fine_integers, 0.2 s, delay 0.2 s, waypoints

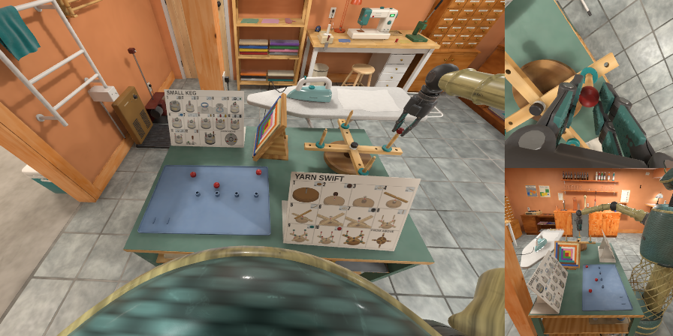R 849 -629 1020, 0 1 -100, -76 -65 -1, 26. Base. Head 3 50. Camera 128 4 1565, 64 4 -77, 6 -100 0
84887,-62889,102029,-28422,13108,104,2643,0,0,0,574,8749

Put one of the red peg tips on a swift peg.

84834,-63438,101337,-28178,12988,339,103,1,1,-2,675,8696
